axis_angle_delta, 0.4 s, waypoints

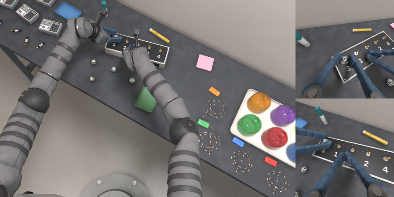R 784 87 67, 62 27 -73, 41 -91 0, 0. L 824 180 74, 52 -40 -75, -62 -79 -1, 29. Camera 163 -102 1091, 36 5 -93, 25 -97 4

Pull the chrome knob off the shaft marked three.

right position: 0.0 0.0 -2.3; rotation: -0.09 0.95 -0.29 0.8
left position: 0.1 -0.1 1.6; rotation: -0.48 0.86 -0.19 0.2; gripper: 0.0
